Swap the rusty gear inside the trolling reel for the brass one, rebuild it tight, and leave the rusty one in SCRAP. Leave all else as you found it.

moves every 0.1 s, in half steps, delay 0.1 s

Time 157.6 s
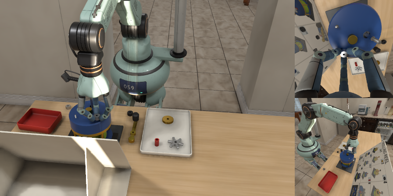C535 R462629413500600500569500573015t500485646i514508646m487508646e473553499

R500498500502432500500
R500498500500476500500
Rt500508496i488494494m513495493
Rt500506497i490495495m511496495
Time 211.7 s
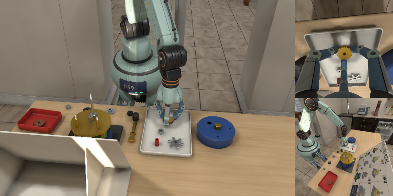C535 R519661451500600500576500435037t500475646i524514646m477514646e494541511

R500472500
R498442500500504500500
R496410499500512500500
R486392493500522500500
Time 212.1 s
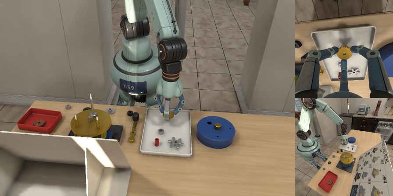C535 R519652451500600500574500433036t500476646i524514646m478514646e493539515

R473388490500530500500
R458394487500534500500
R442400480500536500500
R429414475500536500500
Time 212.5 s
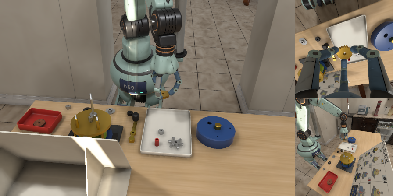C535 R514630449500600500560500420036t500476646i524514646m478514646e488532524

R413428471500536502500
R403442469500534502500
R396454466500534500500
R394468465500534500500t500507498i489494496m509493496
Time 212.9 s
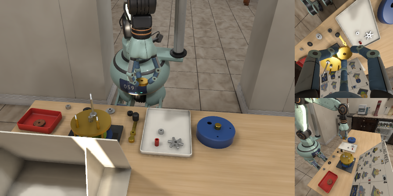C535 R492612442500600500533500406036t500476646i524514646m478514646e483531526

R391480463500534502500
R389490464500536502500
R389496464500536502500
R405510468498532502500
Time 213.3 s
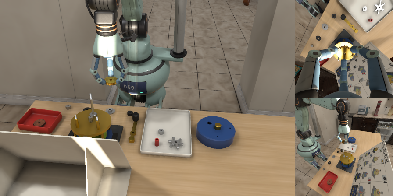C535 R468608434501600501507500400036t500475646i524514646m477513646e477534521

R429526477498526502500
R460528489500516502500
R487520495500506500500
R498510498498502500500
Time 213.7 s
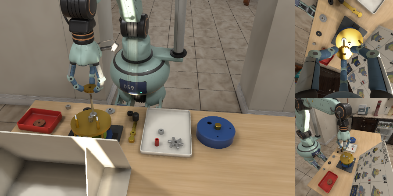C535 R455613430500600501491501400036t500475646i523514646m477513646e472539514

hold
hold
R501512504
R501526506
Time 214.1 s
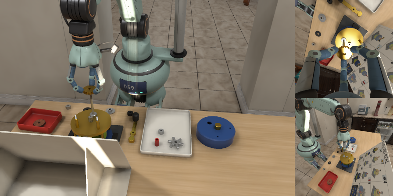C535 R455614430500600500490500400036t500475646i523514646m477513646e472539514

R501538504
R500546500
R500554500
R500558500
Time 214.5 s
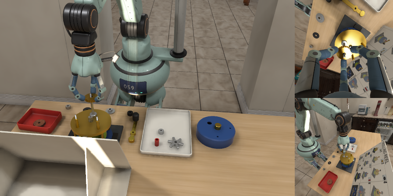C535 R455623430500600500490500400036t500475646i523514646m477513646e471540514

R500554500
R502546500
R500536502
R500524502t500508497i491494496m510495496
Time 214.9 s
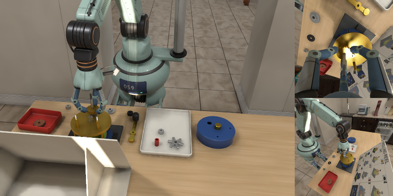C535 R455634430500600500490500400036t500475646i523514646m477513646e471542511

hold
R502502500
hold
hold
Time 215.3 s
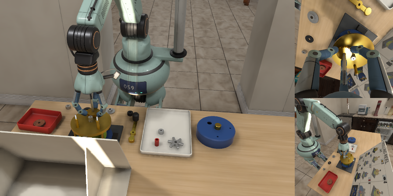C535 R455637430500600500490500400036t500475646i523514646m477513646e471543510

R500500500t500504499i495497498m505497498
Rt500501500i500500501m501500500
Rt500498500i502501500m498501500
Rt500496500i504502500m497502500
Rt500492500i505503500m495503500
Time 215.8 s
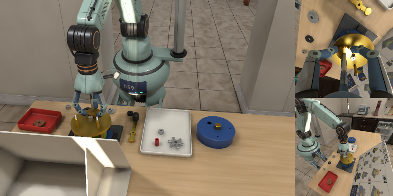C535 R455637430500600500490500400039t500474647i525515647m476514646e471543510

Rm495503500
Ri502501500m497502500
hold
R500498500
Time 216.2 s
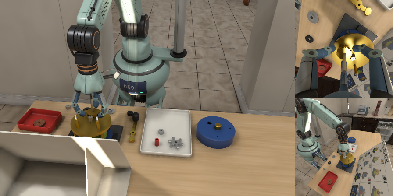C535 R455637430500600500490500400051t500466647i529517647m471517646e471543510

hold
R500486500
R500464500
R500438500
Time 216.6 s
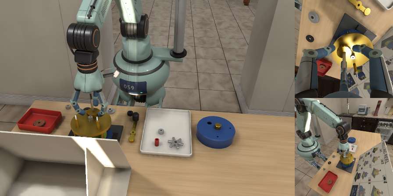C535 R455635430500600500490500400051t500466647i529517647m471517646e471542510

R500414500
R500414500
R500432500
R500456500
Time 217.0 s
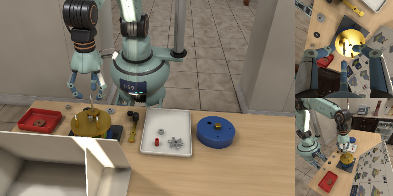C535 R455617431500600500490500400051t500466647i529517647m471517646e472539514

hold
R500498500
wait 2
Rt500498501i502501501m498501501
Rt500486504i512507504m488507504
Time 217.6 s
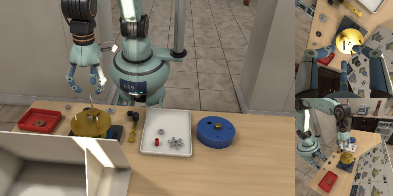C535 R455614431500600500490500400051t500466647i529517647m471517646e472539515

Rt500470504i527515504m473515504
Rt500462500i536520500m464520500
Rt500468496i531517496m470517496
Rt500480495
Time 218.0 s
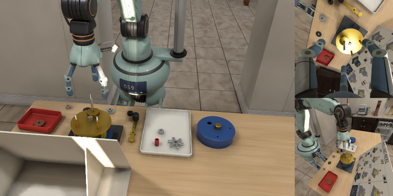C535 R455614431500600500490500400119t500432650i559534651m441534650e472539515

Ri508505497
Rt500496499m497502499
hold
Rt500501500i499500500m501500500
